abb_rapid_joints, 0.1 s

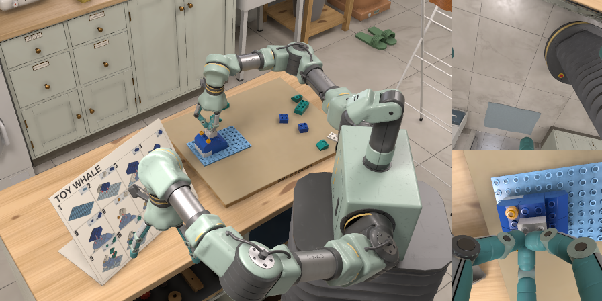R joints 90 67 -84 100 -128 110 -2, 492 -419 1010, 12 0 -99, -99 1 -12, 1, tips 0 -10 143, 6 3 143, -7 4 143. L joints 123 36 -102 86 -107 124 -84, 507 219 1199, 0 0 -100, 0 -100 0, 142, tips 0 82 147, 71 -41 147, -71 -41 147. Torso joints 388. Base. Camera 300 1015 2253, 7 -73 -68, -99 -10 1
T_ROB_R: MoveAbsJ [90.2,67.2,-83.9,99.5,-127.9,109.7,-2.5], vmax, fine, tool0;
T_ROB_R: g_MoveTo 0.5;
T_ROB_R: Set_thumb [0.0,-9.8,143.5];
T_ROB_R: Set_index [5.9,3.2,142.9];
T_ROB_R: Set_middle [-7.2,4.1,142.7];
T_ROB_L: MoveAbsJ [123.1,36.3,-102.0,86.2,-107.5,124.0,-83.9], vmax, fine, tool0;
T_ROB_L: g_MoveTo 142.1;
T_ROB_L: Set_thumb [0.0,82.0,146.6];
T_ROB_L: Set_index [71.1,-41.1,146.5];
T_ROB_L: Set_middle [-71.1,-41.0,146.5];
Set_torso [387.7];
Set_base [0.0,0.0,0.0];

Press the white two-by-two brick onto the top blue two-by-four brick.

T_ROB_R: MoveAbsJ [89.4,66.8,-83.4,100.2,-129.8,110.5,5.0], vmax, fine, tool0;
T_ROB_R: g_MoveTo 0.0;
T_ROB_R: Set_thumb [0.0,-3.8,141.5];
T_ROB_R: Set_index [-1.1,-0.8,138.9];
T_ROB_R: Set_middle [-0.2,0.1,139.7];
